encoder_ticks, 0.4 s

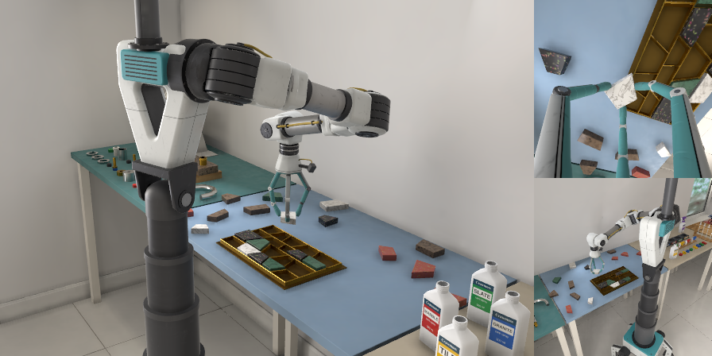R joints 72 26 -102 105 68 -76 -69, 499 -15 69, 0 0 -100, -89 45 0, 50, tips 0 -32 199, 26 16 199, -28 16 199. Torso joints 490. Base. Camera -891 -990 752, 75 58 -31, 61 -79 0
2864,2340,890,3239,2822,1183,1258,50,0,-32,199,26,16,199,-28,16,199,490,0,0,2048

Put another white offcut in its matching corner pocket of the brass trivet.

2885,2281,829,3244,2821,1217,929,35,0,-19,196,13,7,196,-12,4,195,490,0,0,2048
